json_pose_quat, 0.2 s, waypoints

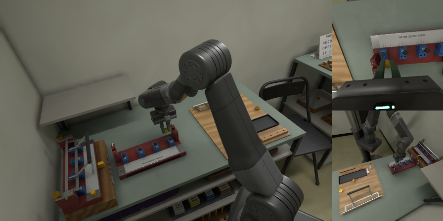R 562 -185 140, 0 -1 -100, 59 81 -1, 17. Base. Camera 107 386 851, 47 -62 -63, -84 -54 -10
{"arm": {"position": [0.562, -0.185, 0.140], "rotation": [0.001, -0.312, -0.950, 0.003], "gripper": 0.017}, "base": [0.000, 0.000, 0.000]}

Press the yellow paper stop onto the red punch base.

{"arm": {"position": [0.588, -0.126, 0.140], "rotation": [0.000, -0.312, -0.950, -0.001], "gripper": 0.000}}
